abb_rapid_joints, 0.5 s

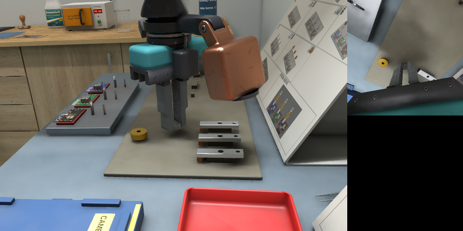R joints 12 19 85 0 76 47, 825 -163 29, 0 0 -100, 86 51 0, 15. Camera 769 -625 230, 11 92 -38, 99 -14 -5
MoveAbsJ [12.0,18.8,85.3,-0.1,75.5,47.1], vmax, fine, tool0;
g_MoveTo 14.5;

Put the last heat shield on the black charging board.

MoveAbsJ [9.9,8.3,96.8,0.0,74.6,75.1], vmax, fine, tool0;
g_MoveTo 10.5;
